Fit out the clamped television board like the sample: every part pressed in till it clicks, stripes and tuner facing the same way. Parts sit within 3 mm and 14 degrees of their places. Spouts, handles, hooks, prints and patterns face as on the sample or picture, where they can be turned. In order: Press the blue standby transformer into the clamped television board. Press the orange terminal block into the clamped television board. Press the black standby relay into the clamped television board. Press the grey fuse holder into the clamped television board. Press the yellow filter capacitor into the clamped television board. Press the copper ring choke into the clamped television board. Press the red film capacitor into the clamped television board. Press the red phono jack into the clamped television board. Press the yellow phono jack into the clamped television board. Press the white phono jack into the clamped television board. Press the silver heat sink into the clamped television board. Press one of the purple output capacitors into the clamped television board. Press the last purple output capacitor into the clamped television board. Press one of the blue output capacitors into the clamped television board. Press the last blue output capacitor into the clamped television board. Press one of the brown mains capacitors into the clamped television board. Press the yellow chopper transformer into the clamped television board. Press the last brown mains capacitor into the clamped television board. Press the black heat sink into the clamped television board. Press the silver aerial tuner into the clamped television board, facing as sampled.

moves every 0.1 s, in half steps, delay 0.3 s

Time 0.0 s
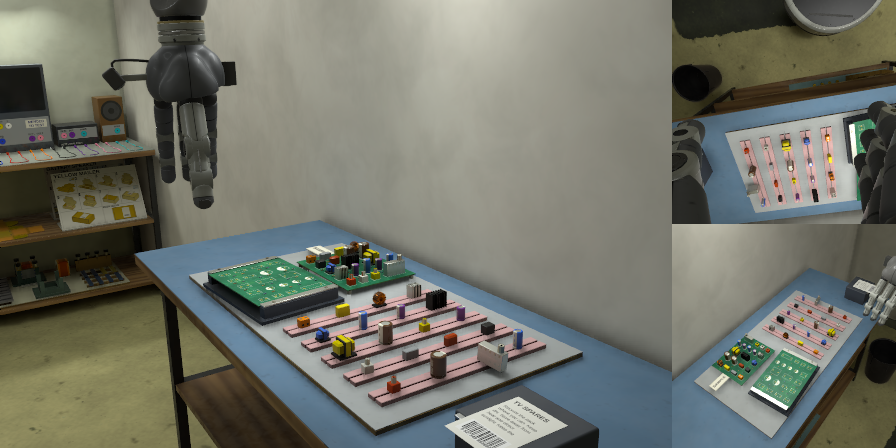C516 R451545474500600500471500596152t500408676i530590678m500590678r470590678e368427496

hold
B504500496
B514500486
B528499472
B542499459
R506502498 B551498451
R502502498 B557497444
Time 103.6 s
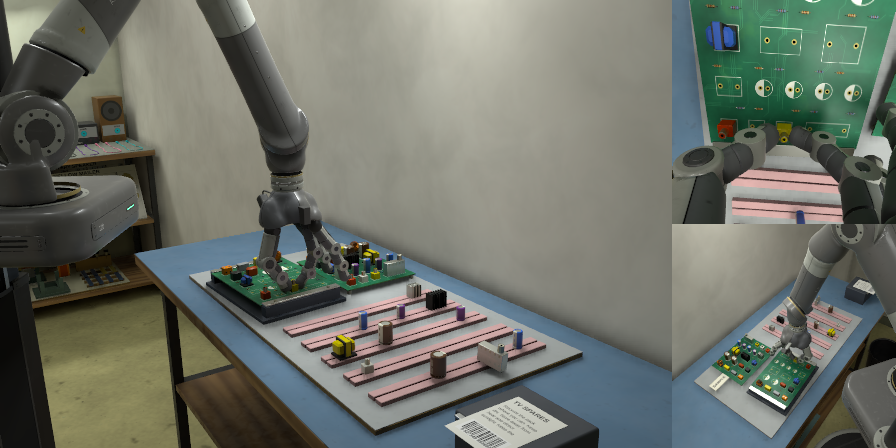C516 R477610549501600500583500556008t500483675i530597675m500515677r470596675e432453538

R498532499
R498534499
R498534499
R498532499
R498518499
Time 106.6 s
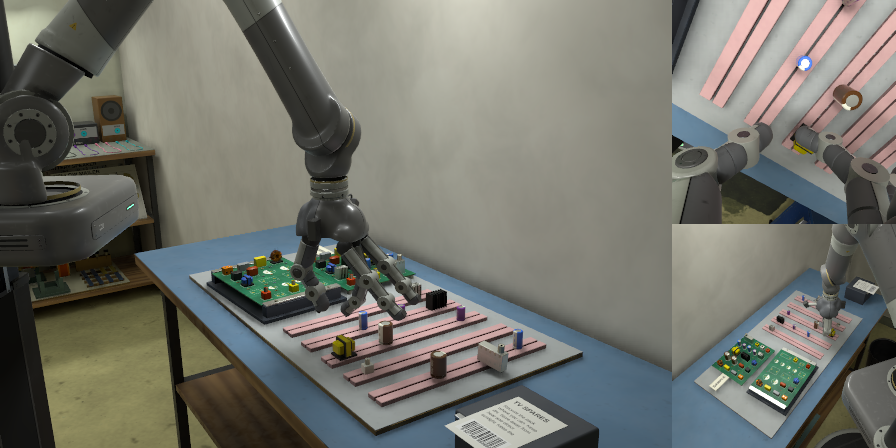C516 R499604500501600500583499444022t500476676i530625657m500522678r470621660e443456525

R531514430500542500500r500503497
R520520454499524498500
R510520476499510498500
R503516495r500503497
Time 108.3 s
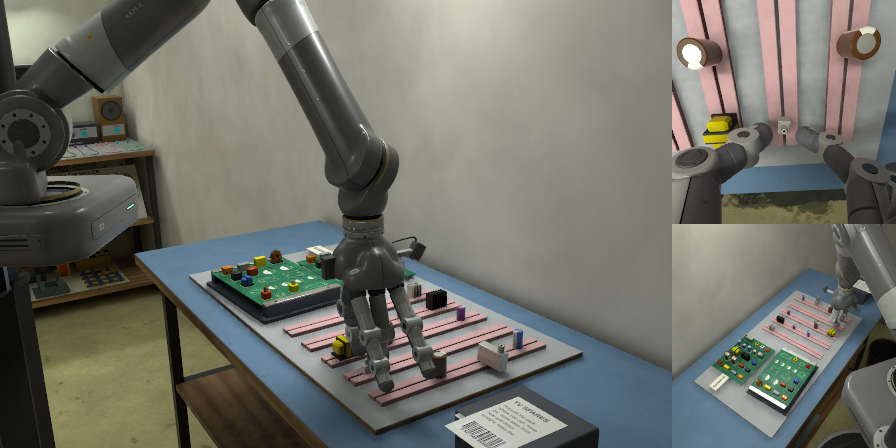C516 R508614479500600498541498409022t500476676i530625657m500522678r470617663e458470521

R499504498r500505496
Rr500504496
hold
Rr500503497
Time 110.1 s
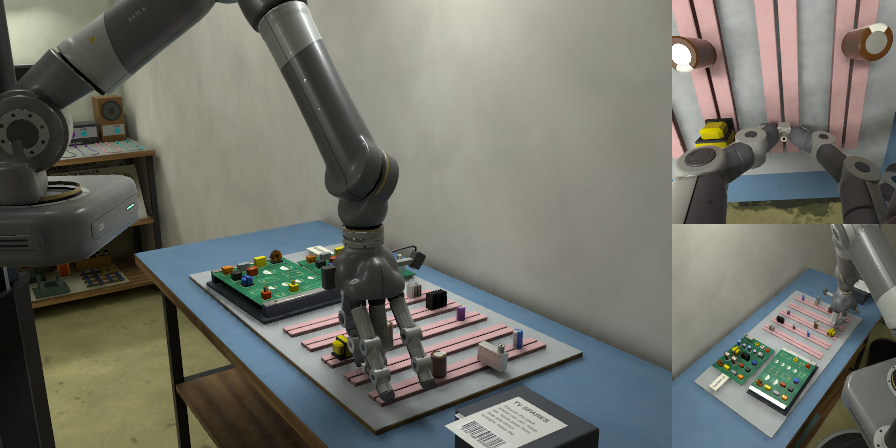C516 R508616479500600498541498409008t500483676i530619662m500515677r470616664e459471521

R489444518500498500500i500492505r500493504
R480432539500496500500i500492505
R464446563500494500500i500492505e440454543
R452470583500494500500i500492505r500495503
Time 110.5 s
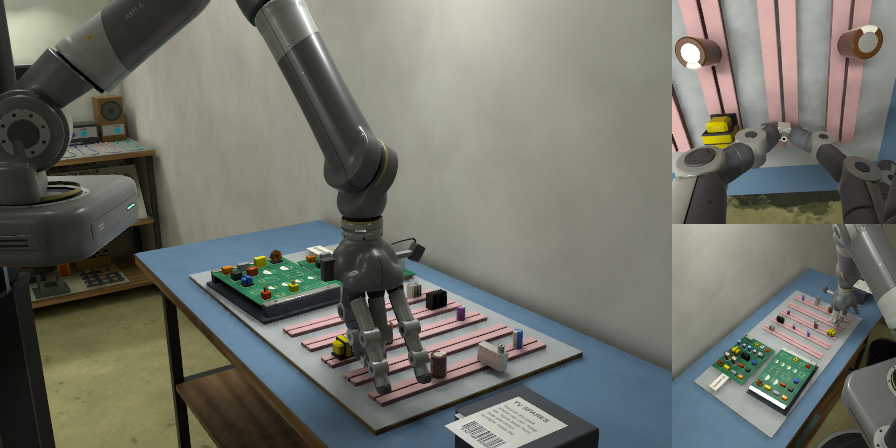C516 R507610479501600498541498409008t500483675i530609669m500515677r470610669e454466522

R448490593499494502500i500494503r500494503
R447498595499492502500
R447500595501492502500
R447500595500494500500i500498501r500497501
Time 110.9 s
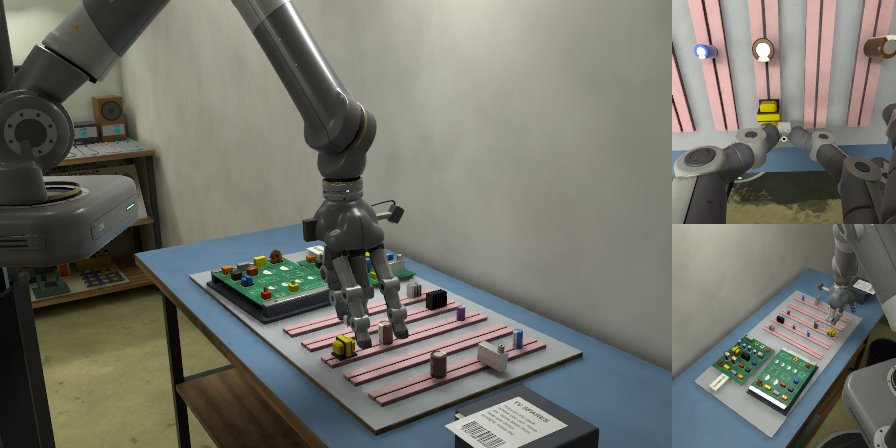C516 R499600494502600498545498411008t500483675i530600675m500515677r470602673e441457532

R446500593500494500500
R444500594501492502500i500498501r500497501
R446500593501492502500
R448502593501494502500
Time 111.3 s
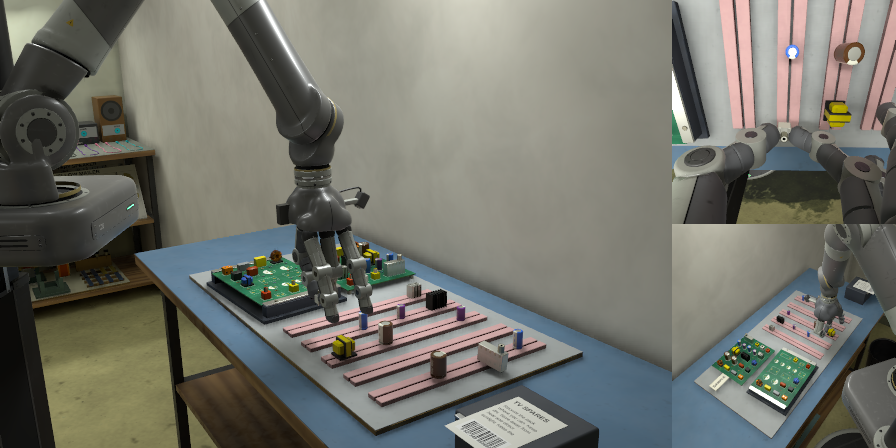C516 R487600515502600498550497413008t500483675i530596676m500515677r470597676e429452540

R453506587502494501500
R457512573502494499500
R472518548
R487522525
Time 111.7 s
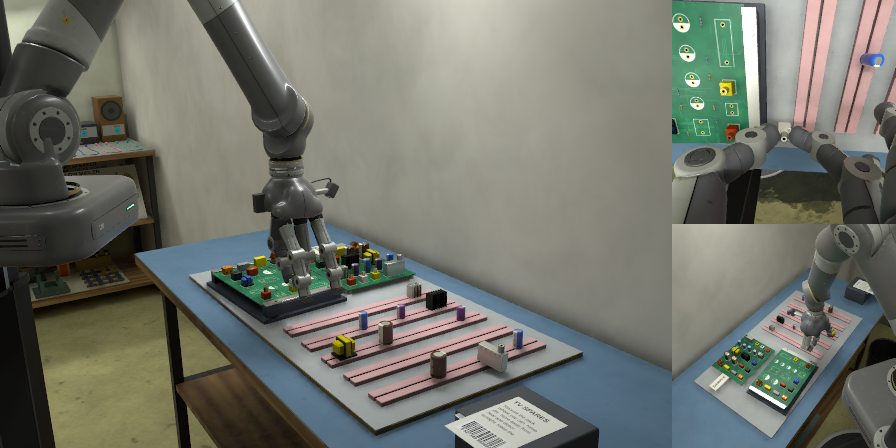C516 R476601536501600498554497416008t500483675i530595676m500515677r470595676e418450547

R495520510
R501512502
R500506500
hold
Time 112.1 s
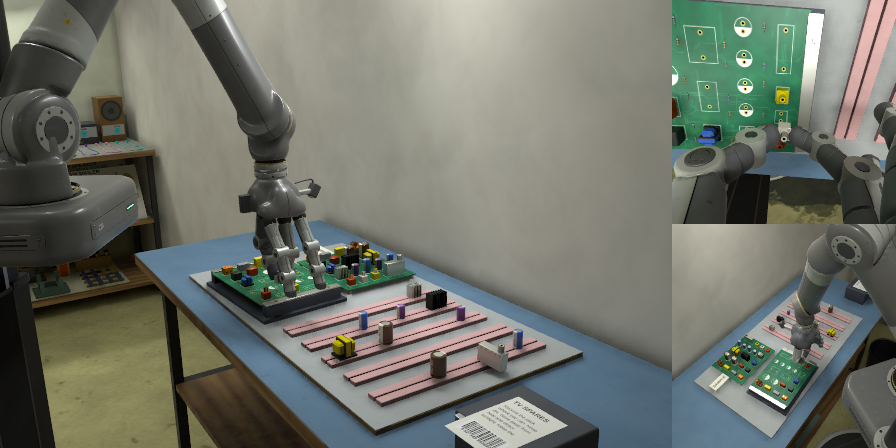C516 R470605545502600498556497417008t500483675i530595676m500515677r470595676e417452551

hold
hold
R499508498502500501500
R502514499503500503500
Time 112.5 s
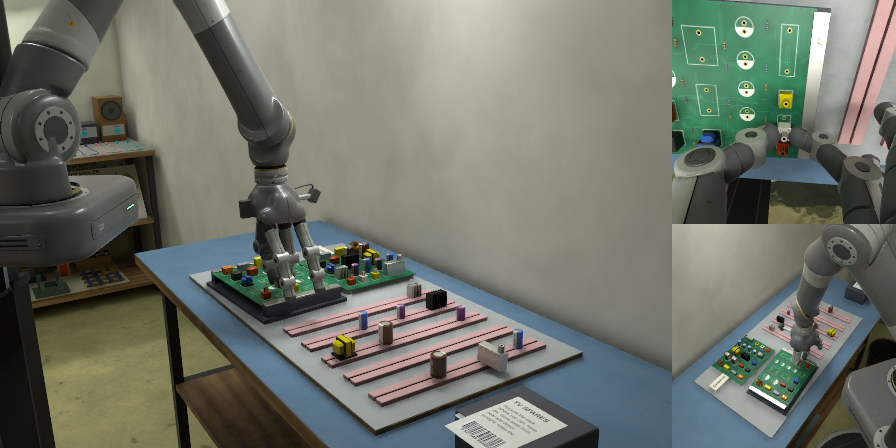C516 R470606545501600498556498417008t500483675i530595676m500515677r470595676e418452551

R502514499503500503500
R500510500
R499508498
R500506500
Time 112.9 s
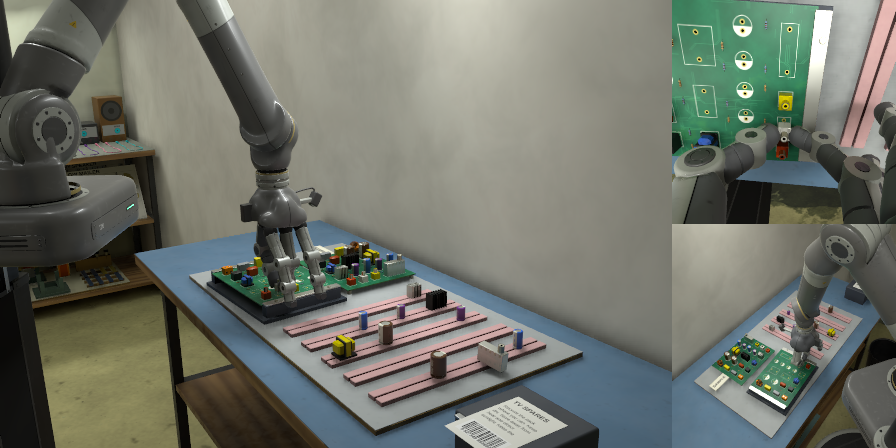C516 R470608545500600500556500417008t500483675i530595676m500515677r470595676e421454550

R500504500
hold
hold
Rt500515494i500502499m500477490r500503499
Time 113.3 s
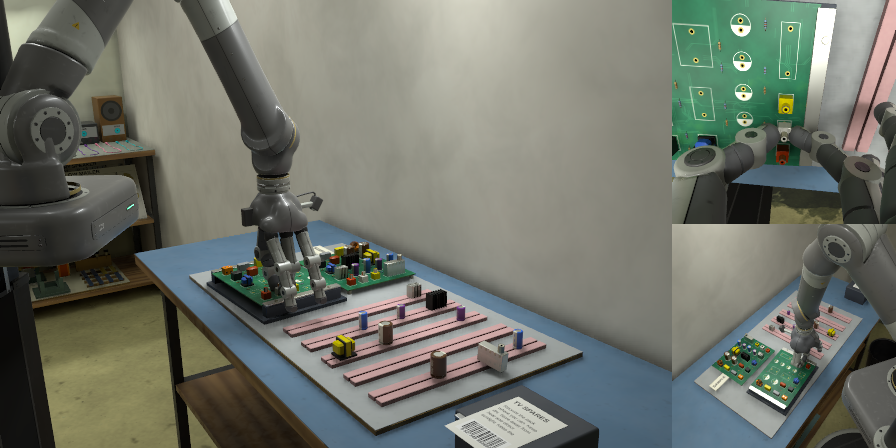C516 R470610545500600500556500417008t500484675i530595676m500515677r470595676e423454550

Rt500523489m500466482
R500508500i500501499m500465481r500501499
R500518500t500523488i500499500r500499500
R498522499t500523489r500498501
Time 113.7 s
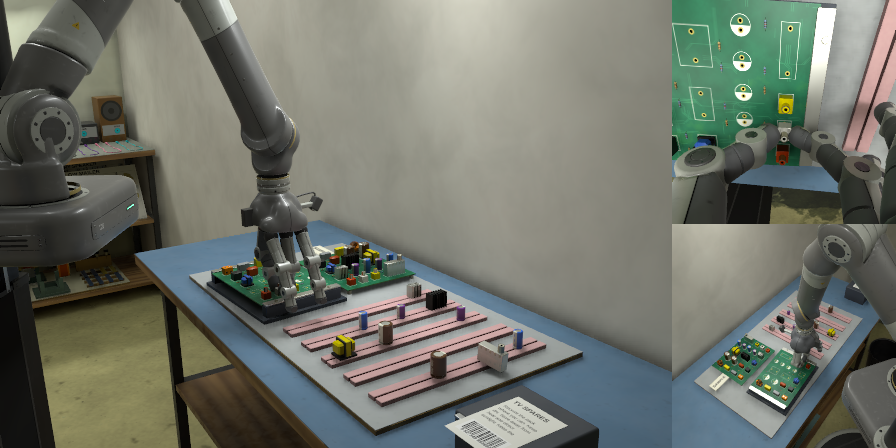C516 R470610545500600500556500417007t500484675i530596676m500514677r470597675e423454550

R498528499e516518512
R498532499
R498534499
hold
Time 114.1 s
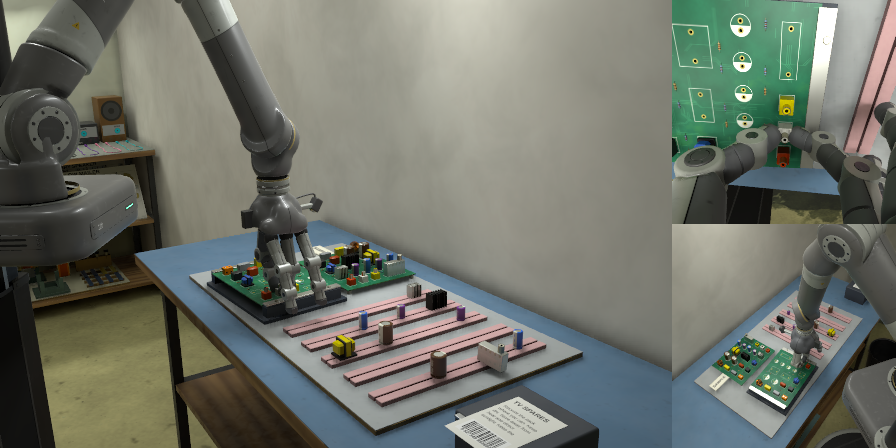C516 R470611545500600501556501417006t500485674i530595676m500515677r470595676e424455551

R497532497
R497518497
R499504496
R499502498
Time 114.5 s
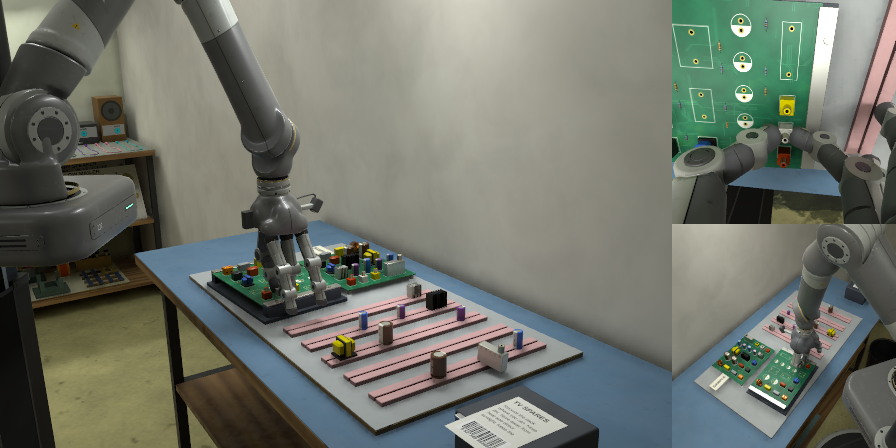C516 R470611546500600502556502417006t500485674i530595676m500515676r470595676e424455551

hold
hold
R499500498t500512495m500482492
Rt500500499m500499500
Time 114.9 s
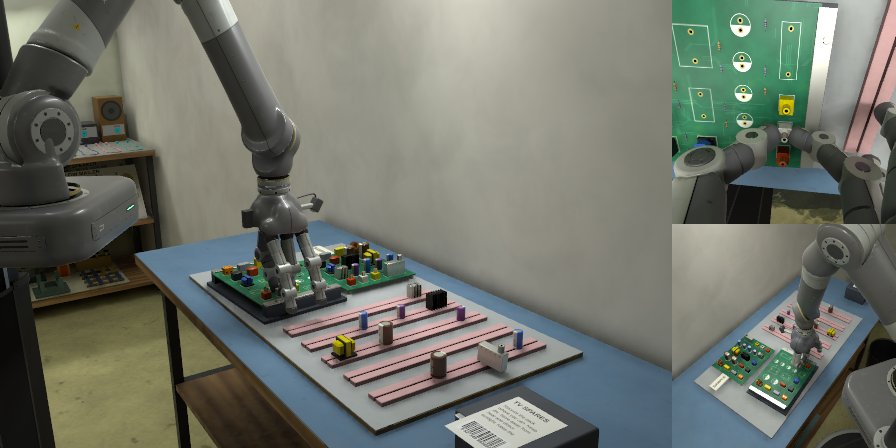C516 R470610545500600501556501417007t500485675i530595676m500514677r470595676e423455551

R499500498t500499500m500501500
Rt500498500m500502500
Rt500498500m500502500
R499496498
R500484500
R506472500500498500500
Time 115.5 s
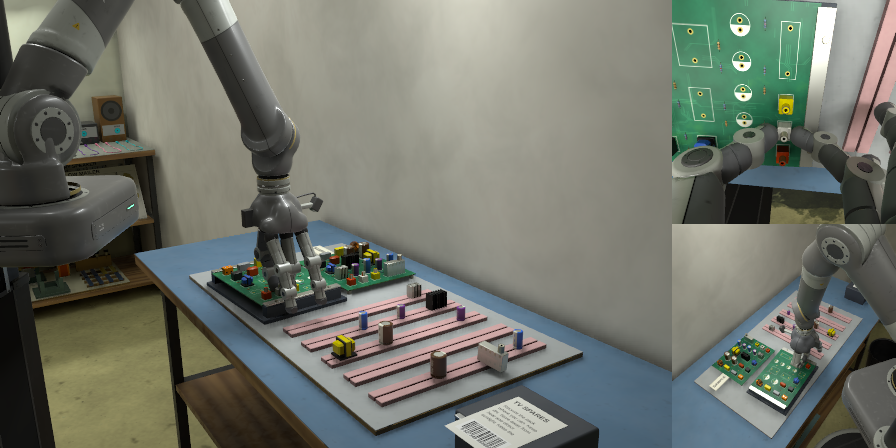C516 R470610545500600500556500417012t500481675i530595676m500517677r470595676e423455551

R533470505500482500500t500498500i500512494m500501500r500512494
R565474508499462498500i500517491m500502500r500517491
R589486511498444499500t500498501i500517490m500502501r500520487
R600496512498432501500t500498501i500516489m500502501r500515489
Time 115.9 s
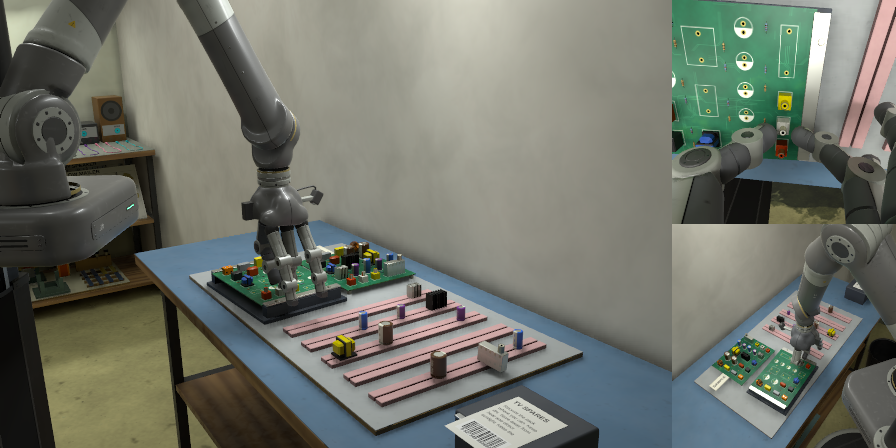C516 R473605545500600500560500420014t500480675i530598675m500518677r470598675e420453550

R601500512500428500500i500513490r500513490
R603500511499428498500
R601500512501428496500i500504496r500505496
R600500514501426496500i500503497
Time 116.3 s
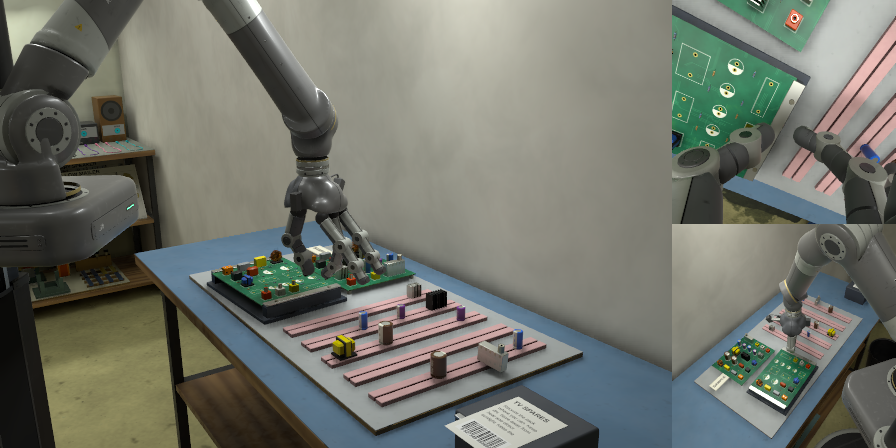C516 R494603548500600499591500458019t500478676i530620661m500520678r470619661e431458548

R601500512501426498500i500504496e557538481
R600502512501430498500
R589508511501438498500
R573514508501450498500i500503497
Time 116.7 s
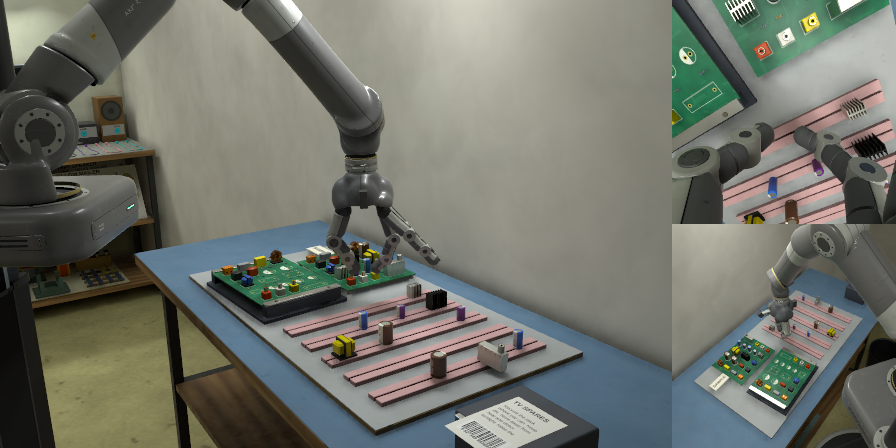C516 R517603551502600500599498514019t500478676i530621660m500520678r470624658e445466543

R547518503501470498500
R524520503501488498500
R507516504i500503497
R502512499
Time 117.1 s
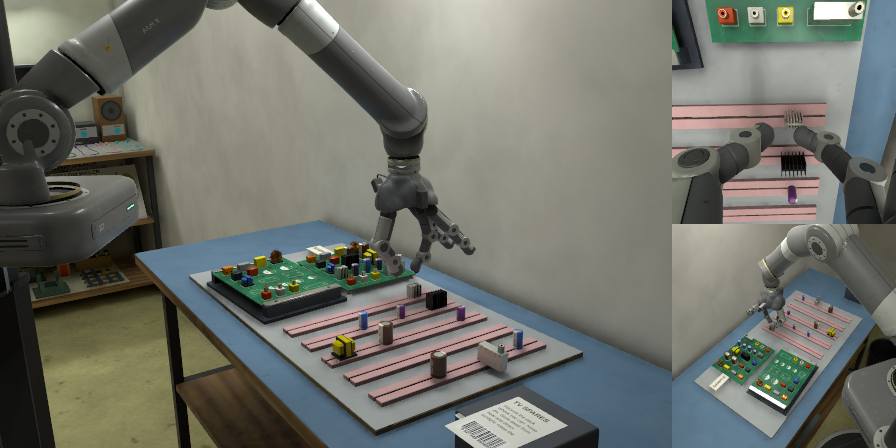C516 R533606553502600501587498549019t500478676i530620661m500520678r470624657e455475540

R499506498i500503497
Ri500503497
Ri500503497
Ri500503497
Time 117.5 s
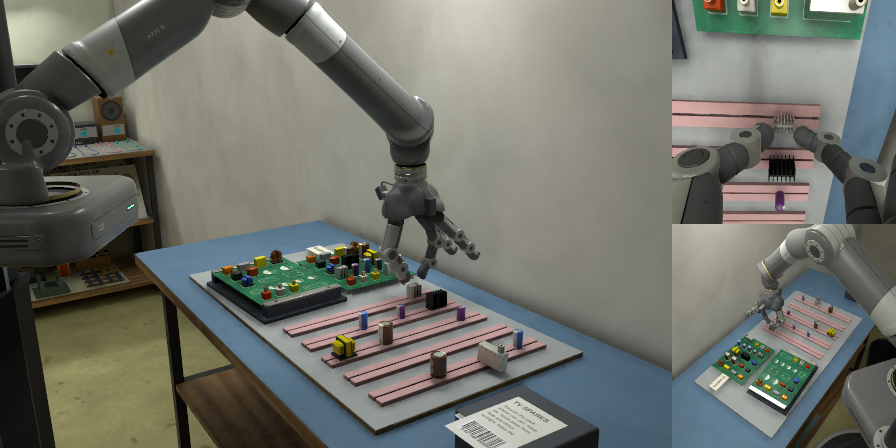C516 R534609553503600502586497550019t500478676i530619662m500520678r470624657e457477539

Rt500496500i500503497m500504500
R500504500t500493500m500507500
R502508499t500494500i500505496m500506500
R502510499i500506495
R502512499500498500500i500505496m500501500
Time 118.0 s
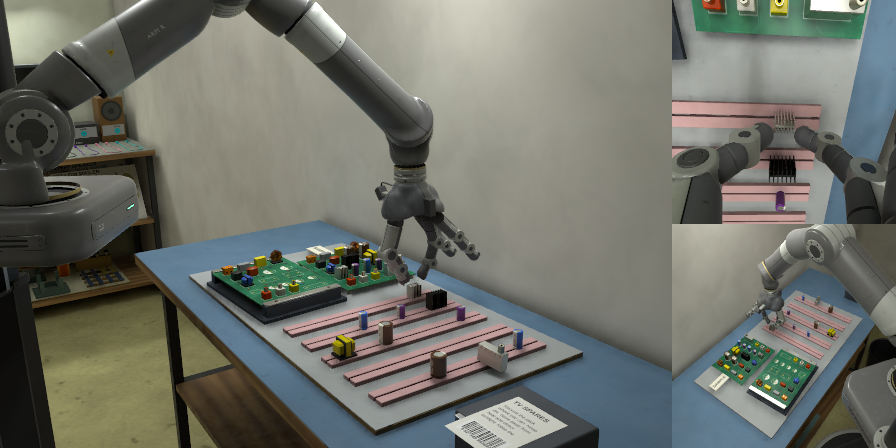C516 R534609553503600502587497550025t500475676i530616665m500523678r470624657e457477540

R500518500i500505496
R499522498i500505496
R500520500i500505496
R500514500
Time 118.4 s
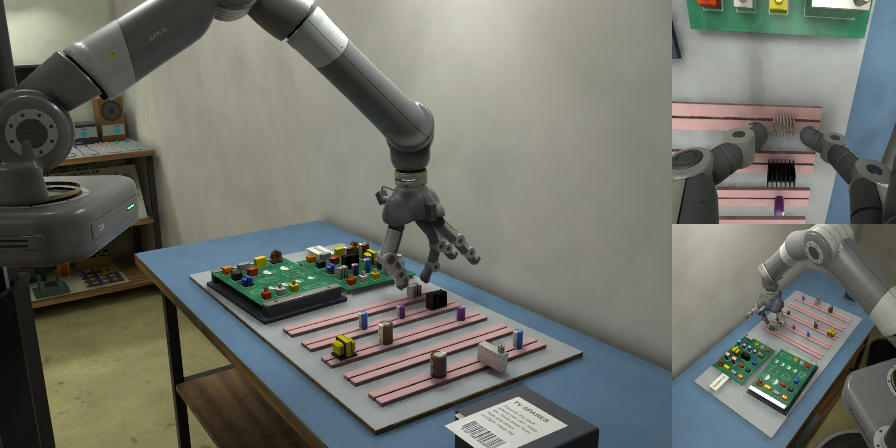C516 R534612553503600502586497551032t500471676i530620661m500527678r470624657e458479540

R500508500
R500504500i500502498
hold
hold
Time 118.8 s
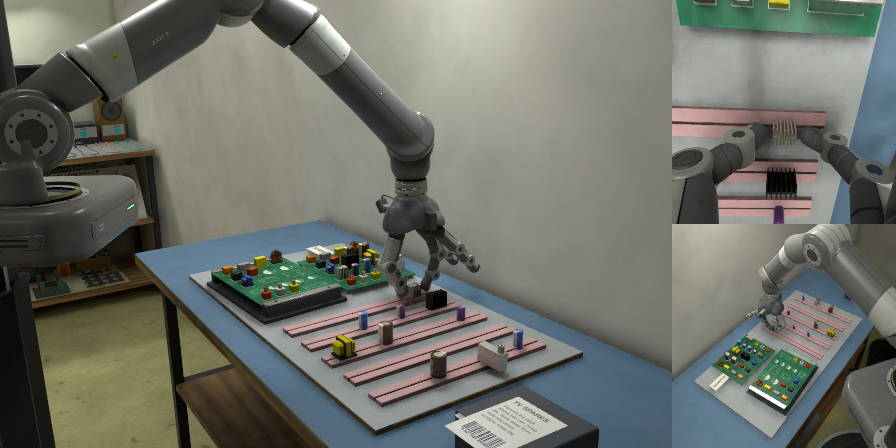C516 R534615553503600502586497551032t500471676i530623659m500527678r470624657e459481540

hold
Rt500506500i500502498m500495500
hold
Rm500495500
Rt500506500m500494500
Rt500505500m500495500
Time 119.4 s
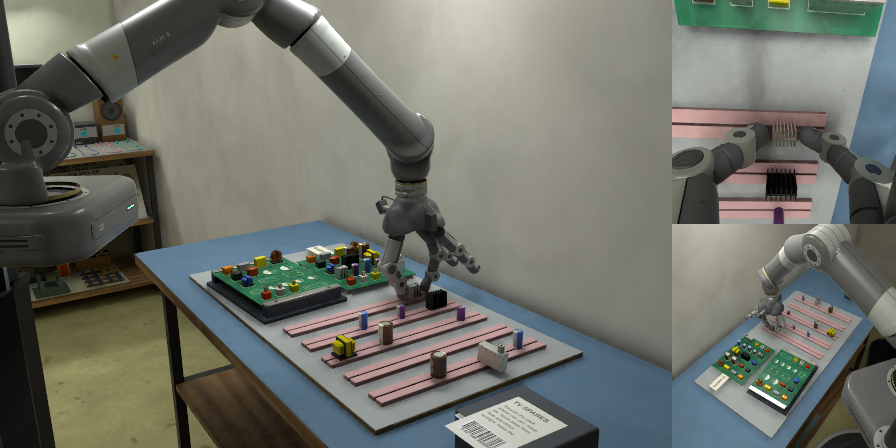C516 R534616553503600502586497551025t500475676i530622659m500523678r470624657e459481540

Rt500504499i500502498m500494498
Rt500513494i500499501m500480491r500495504
Rt500521490i500496504m500467483r500493506
Rt500524489i500493506m500464481r500492506
R500496500i500491507m500464481r500492506
